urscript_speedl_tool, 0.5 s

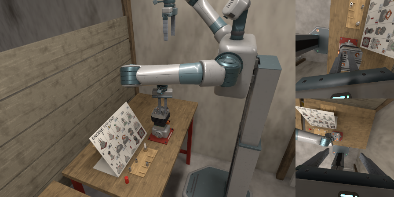R 120 272 1228, 0 100 0, 41 0 91, 128. L 57 738 1080, 0 100 0, -99 0 13, 23. Base. Camera 977, -3 50 86, 100 6 0

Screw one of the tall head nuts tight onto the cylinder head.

speedl(in_tool([0.000, 0.000, 0.000, 0.00, 0.00, 0.00]), a=5) # right
rq_move(0) # right
speedl(in_tool([0.000, 0.000, 0.000, 0.00, 0.00, -2.03]), a=5) # left
rq_move(209) # left
set_base([0.000, 0.000, 0.000])
